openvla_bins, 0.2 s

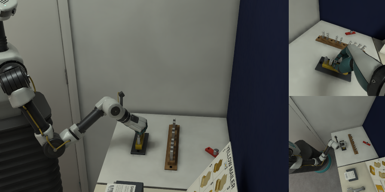R -20 169 1778, 8 61 79, 99 6 -14, 1, tips 16 37 124, 16 59 125, 7 45 62, -10 43 56, -22 42 51. Base. Camera 1081, -1 -88 -48

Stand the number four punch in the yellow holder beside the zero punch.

128 127 127 128 128 128 3 128 122 129 128 132 129 128 128 128 128 128 128 128 128 128 128 128 128
